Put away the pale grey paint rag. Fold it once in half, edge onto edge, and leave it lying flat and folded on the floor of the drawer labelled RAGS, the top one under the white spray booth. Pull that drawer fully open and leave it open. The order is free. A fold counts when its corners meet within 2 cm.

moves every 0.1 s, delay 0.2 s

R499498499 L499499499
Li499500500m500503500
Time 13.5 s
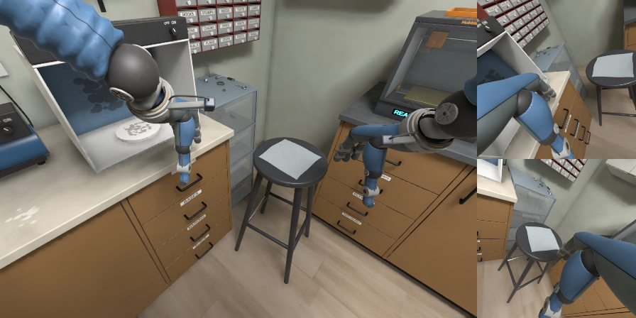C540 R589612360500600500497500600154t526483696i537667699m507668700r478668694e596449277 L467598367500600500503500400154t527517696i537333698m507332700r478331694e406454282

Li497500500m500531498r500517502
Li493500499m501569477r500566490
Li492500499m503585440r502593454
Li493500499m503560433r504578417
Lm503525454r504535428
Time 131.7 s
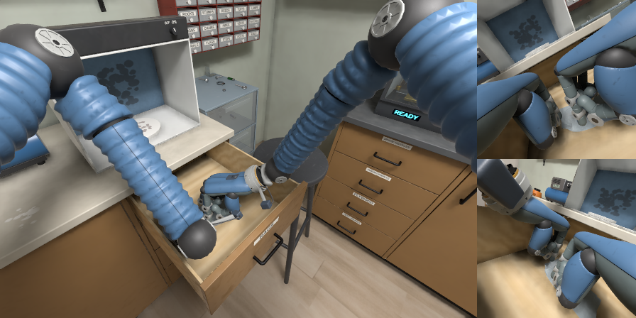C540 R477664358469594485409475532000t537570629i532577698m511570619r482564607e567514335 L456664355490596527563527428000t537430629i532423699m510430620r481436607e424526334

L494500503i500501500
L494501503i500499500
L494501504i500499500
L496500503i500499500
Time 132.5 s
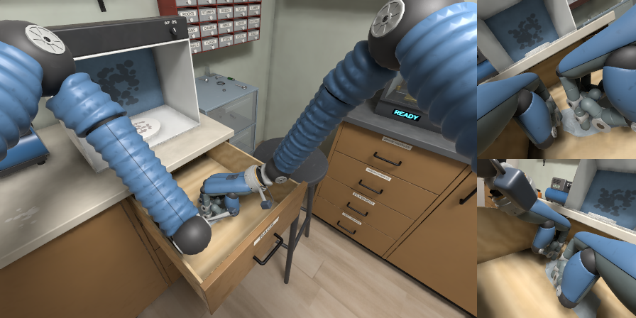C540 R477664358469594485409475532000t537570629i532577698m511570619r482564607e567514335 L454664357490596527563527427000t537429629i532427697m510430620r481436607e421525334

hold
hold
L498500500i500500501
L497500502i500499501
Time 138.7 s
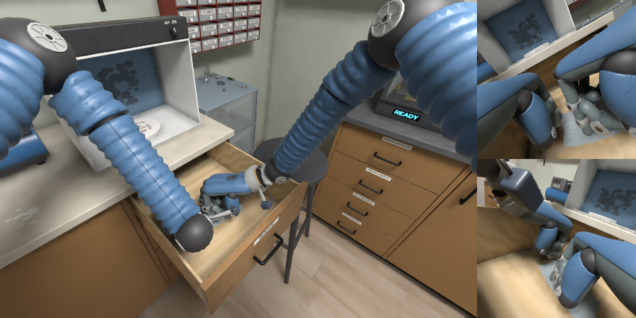C540 R477664358469594485409475532000t537570629i534566694m511570619r482564607e567514335 L454664358490596527563527427000t537430629i532424698m510430620r481436607e422524333

hold
R501496498
R501490499i500499500 Li500499500
R501482500
R502476504i499504502 L500499499
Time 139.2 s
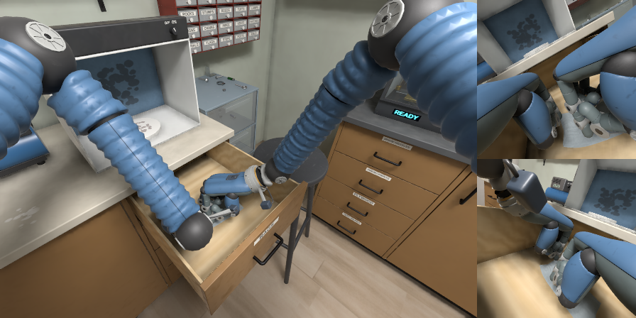C540 R477664358469594485409475532000t537570629i534567694m511570619r482564607e567514335 L454664359490596527563527427000t537430629i532423698m510430620r481436607e422524333

R505474511i498509504 L500494499
R507476519i498509504 L501488498i500501500
R509481523 L502479498i500502500
R509484523 L504474496i500501500
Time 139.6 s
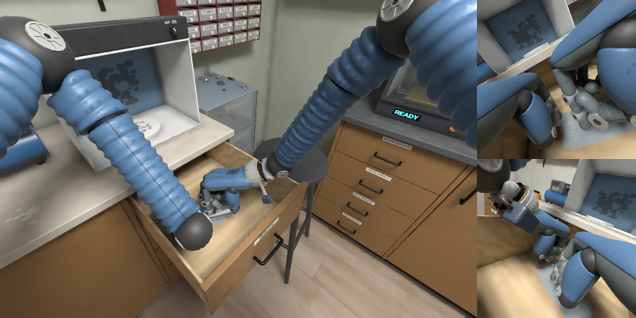C540 R478657360469594485409475532000t537570629i533572696m511570619r482564607e567508333 L454663359490596527563527427000t537429629i532422698m510430620r481436607e422523333

R508487520 L505473495
R506488518 L506476494
R505491514 L506480494
R504493510 L505485495
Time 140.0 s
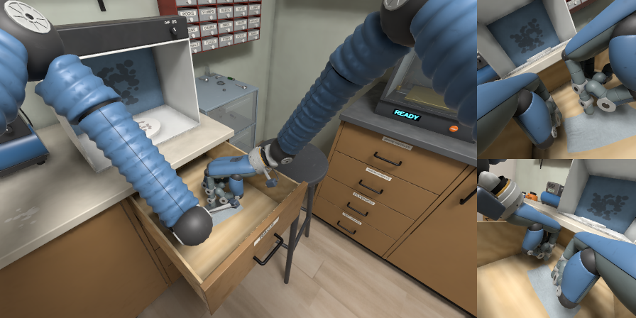C540 R481652368469594484409475532000t537570629i532577699m511570619r482564607e566505331 L455656358490596527563527428000t537430629i532423699m510430620r481436607e421517331

R503495505 L503491497
L502495498
hold
hold
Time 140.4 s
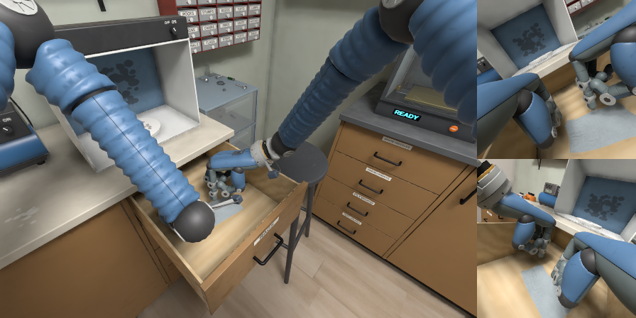C540 R482649372469594484409475532000t537570629i532577699m511570619r482564607e565504331 L457650357490596527563527428000t537430629i532422699m510430620r481436607e421512330

hold
R501490500 L501490498
R502479501e500491496 L501481498
R504465503e500480491 L502468498
